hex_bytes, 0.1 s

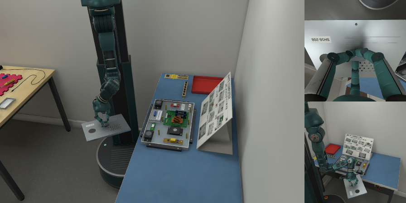R -324 943 1023, -2 99 -14, 99 1 -11, 8, tips 0 -5 152, 6 3 152, -21 12 152. Base. Camera 1043, -3 62 79, 100 5 0

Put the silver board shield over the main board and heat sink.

800800800800800800F0E80080080080080080080080080071A7FB8A7
